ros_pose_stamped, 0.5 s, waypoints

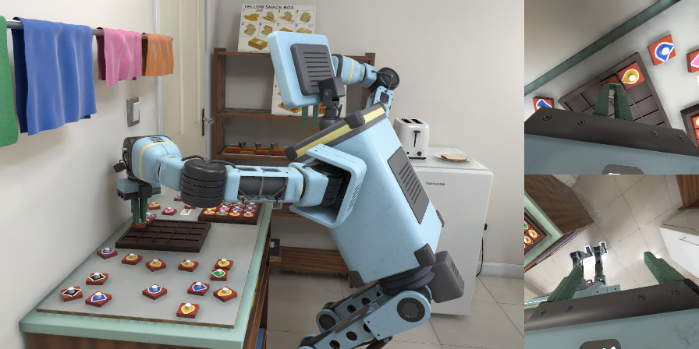R 311 -300 1133, 0 0 -100, 0 -100 0, 110. L 567 400 915, 8 -3 -100, -37 -93 0, 10. Base. Camera -266 1342 1392, 41 -87 -27, -90 -43 3
right_pose: {position: {x: 0.3107, y: -0.3001, z: 1.1330}, orientation: {x: -1.000, y: 0.000, z: 0.000, w: 0.000}}
right_gripper: {position: 0.1100}
left_pose: {position: {x: 0.5669, y: 0.4000, z: 0.9150}, orientation: {x: 0.981, y: -0.188, z: 0.044, w: 0.007}}
left_gripper: {position: 0.0105}
base: {forward: 0.0000, left: 0.0000, turn_left: 0.000}

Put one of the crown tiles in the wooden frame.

right_pose: {position: {x: 0.3108, y: -0.3001, z: 1.1330}, orientation: {x: -1.000, y: 0.000, z: 0.000, w: 0.000}}
left_pose: {position: {x: 0.5674, y: 0.3999, z: 0.9038}, orientation: {x: 0.981, y: -0.187, z: 0.044, w: 0.008}}
left_gripper: {position: 0.0000}
base: {forward: -0.0001, left: 0.0002, turn_left: 0.000}
